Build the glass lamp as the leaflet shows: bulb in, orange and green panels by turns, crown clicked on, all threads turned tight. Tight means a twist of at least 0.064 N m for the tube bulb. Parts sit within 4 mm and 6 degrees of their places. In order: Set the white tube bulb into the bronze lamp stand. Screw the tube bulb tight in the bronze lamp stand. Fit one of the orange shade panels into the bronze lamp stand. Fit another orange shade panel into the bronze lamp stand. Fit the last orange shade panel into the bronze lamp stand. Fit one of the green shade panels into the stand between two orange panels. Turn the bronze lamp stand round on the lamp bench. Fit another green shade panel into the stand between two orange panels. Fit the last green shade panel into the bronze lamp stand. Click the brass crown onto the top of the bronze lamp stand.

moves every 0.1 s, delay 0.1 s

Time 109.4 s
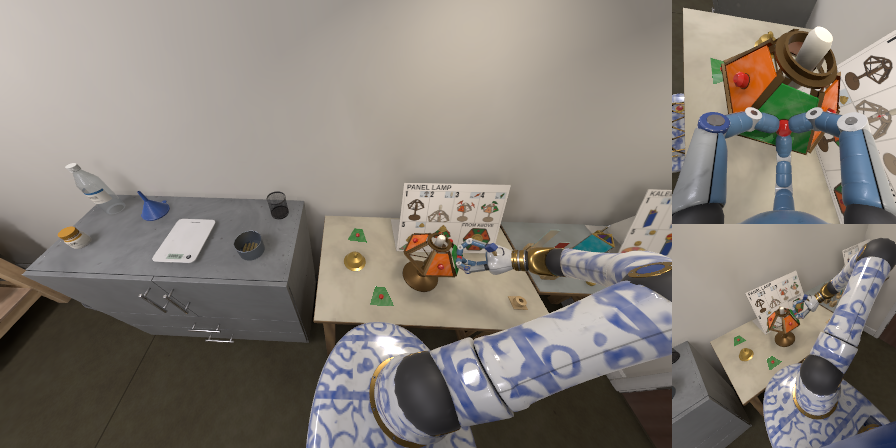C549 R607659350432559544560509580013t500485631i512507631m488507632e611568276

R498502501
R498502501
R498501501
hold
R499501501
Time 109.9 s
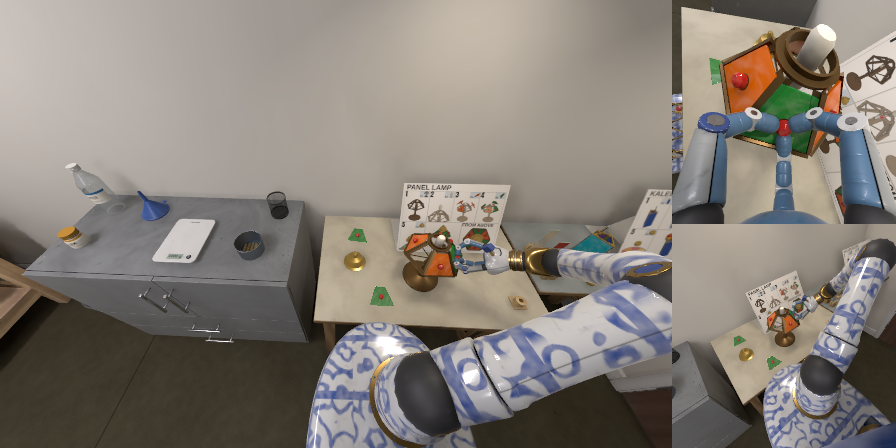C549 R606660351432559544560509580013t500485632i512507631m488507632e611568276

R499501501
R498501501
R500500500
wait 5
Rt500504498i494497496m506497496
Rt500499500i499500500m501500500
Ri501500500m499500500
Rt500498500i501501500m499501500
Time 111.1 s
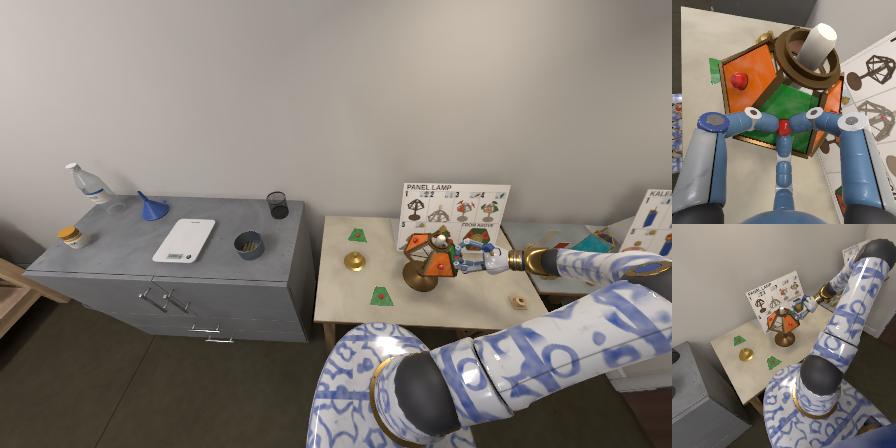C549 R606660351432559544560509580016t500484632i514508632m486508632e611568277

Rt500498500i502501500m498501500
Rt500497500i502501500m498501500
Rt500494501i506503500m494504500
Rt500493500m493504500
Rt500493501m496503501
hold
R501498499i500501501
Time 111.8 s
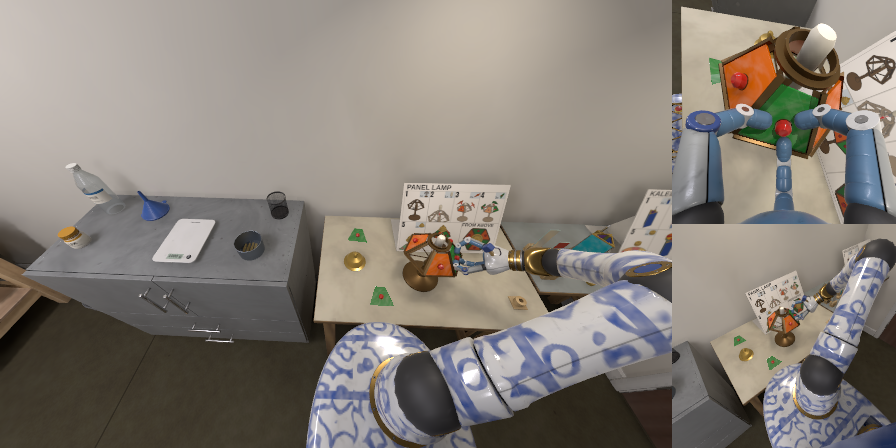C549 R606660351432559544560509580030t500475632i520511632m481511632e611568277

R504496497
R509492494t500502500
R514488492t500503500
R512489493
R506495496
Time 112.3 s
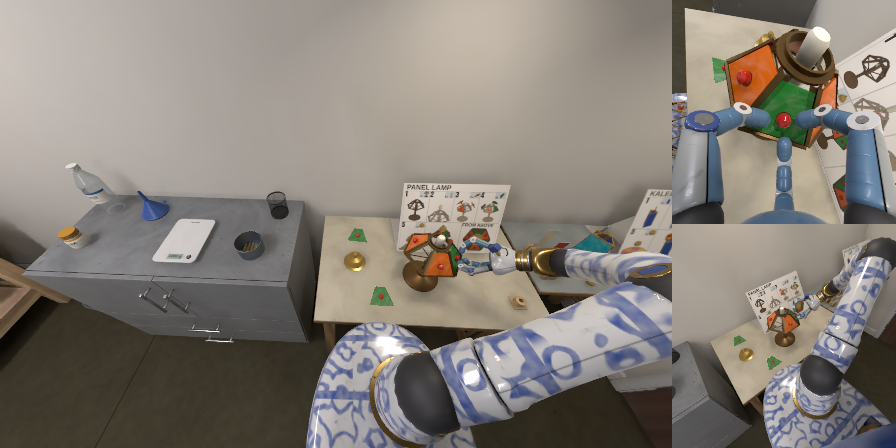C549 R611656348433559544560509580030t500476633i519512633m480512633e610567275

R501499499
hold
hold
R501494499497501498500t500495500i505503500m495503500
R502488499494502495500t500490501i510505502m490505502
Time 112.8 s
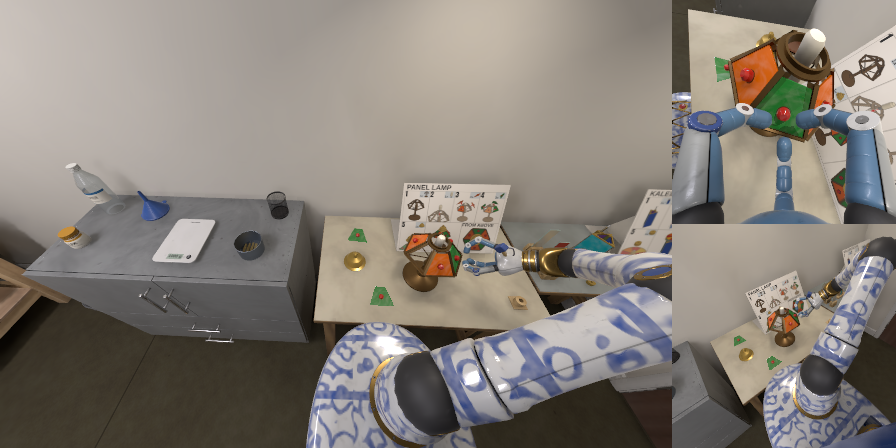C549 R611655347433560544560510579032t500476633i520512633m480512633e610566275

R496484503489504491500t500487506i514508509m486508509
R490482508485506487500t500483513i512507511m488506511
R485478511481508483500t500482512i515509510m485509510
R483474512479510480500t500484507i514508506m486508506
R478473515479511479500t500490502
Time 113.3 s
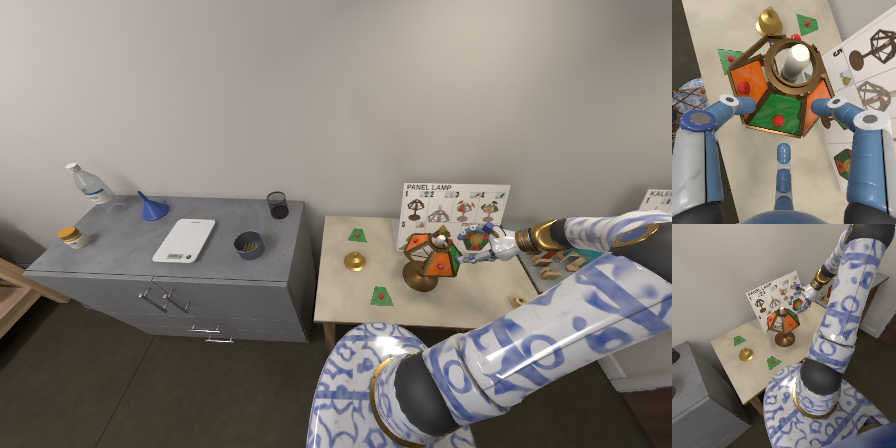C549 R607645351456585530573514567080t500451647i541524646m459524646e589548281

R473476518480511479500
R472482517482510480500
R474487516484509481500
R479493513488507484500
R483499510490506487500
